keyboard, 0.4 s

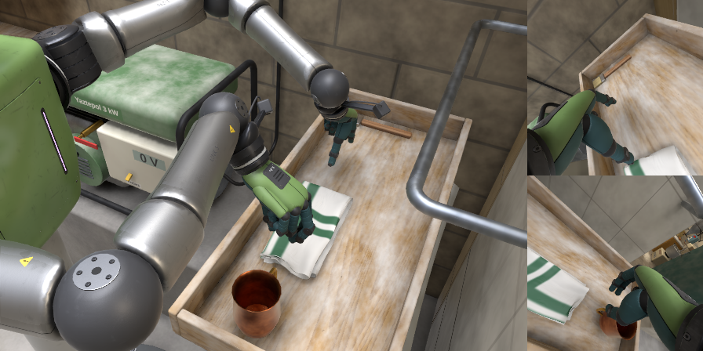R 39 569 498, -3 100 -7, 89 -1 -46, 25, tips 15 28 124, 24 67 126, 6 67 125, -10 40 66, -21 39 59. L 184 638 807, -3 100 -7, -46 -7 -89, 96, tips 15 12 123, 23 -102 126, 6 -106 125, -10 -40 66, -22 -39 60. Camera 1627, 1 67 74, 100 -1 0

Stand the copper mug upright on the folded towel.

R> a6 r6 s63 i2 l1 z2 L> d51 r3 w82 i2 l1
